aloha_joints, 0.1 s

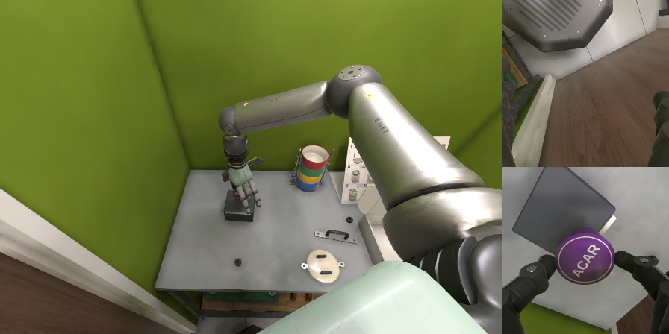R joints 98 27 -119 87 -66 10 -43, 563 -185 995, -4 0 -100, -98 -21 4, 53, tips 0 -36 145, 23 82 143, 0 34 146, -23 85 142. L joints -42 4 -9 126 0 -96 -45, 163 196 816, -22 0 -98, -56 82 12, 126, tips 0 76 145, 23 -74 147, 0 -74 147, -23 -74 147. Torso joints 877. Base. Head -24 46. Camera 127 -33 1605, 63 -28 -72, -41 -91 0
[-0.726, 0.078, -0.149, 2.194, 0.000, -1.679, -0.792, 1.00, 0.000, 0.076, 0.145, 0.023, -0.074, 0.147, 0.000, -0.074, 0.147, -0.023, -0.074, 0.147, 1.702, 0.479, -2.075, 1.515, -1.155, 0.167, -0.746, 0.42, 0.000, -0.036, 0.145, 0.023, 0.082, 0.143, 0.000, 0.034, 0.146, -0.023, 0.085, 0.142, 0.877, 0.000, 0.000, 0.000, -0.422, 0.800]

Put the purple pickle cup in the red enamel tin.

[-0.727, 0.078, -0.149, 2.199, 0.000, -1.684, -0.791, 1.00, 0.000, 0.076, 0.145, 0.023, -0.074, 0.147, 0.000, -0.074, 0.147, -0.023, -0.074, 0.147, 1.756, 0.569, -2.103, 1.519, -1.177, 0.202, -0.836, 0.30, 0.000, -0.030, 0.144, 0.023, 0.082, 0.143, 0.000, 0.025, 0.145, -0.023, 0.086, 0.142, 0.875, 0.000, 0.000, 0.000, -0.420, 0.800]
